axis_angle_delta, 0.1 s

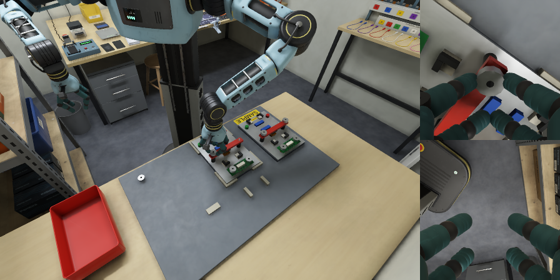R 324 -256 192, -7 -6 -100, 61 -79 0, 31, tips 19 -23 131, 19 24 131, -19 24 131, -19 -23 131. L 309 300 88, -9 1 -100, -7 -100 -1, 19, tips 19 18 131, 19 -18 131, -19 -7 127, -19 7 127. Base. Camera 810 428 716, -64 -19 -75, -27 96 -1

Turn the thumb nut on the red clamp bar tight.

right position: 0.0 0.0 0.0; gripper: 3.1; thumb: 0.0 -0.1 0.0; index: 0.0 0.0 0.0; middle: 0.0 0.0 0.0; ring: 0.0 0.1 0.0
left position: 0.4 1.0 0.0; rotation: 0.00 0.00 -1.00 35.0; gripper: 0.5; thumb: 0.0 -0.9 -0.3; index: 0.0 1.4 -0.5; middle: 0.0 0.1 0.0; ring: 0.0 0.0 0.0
base: 0.0 0.0 0.0
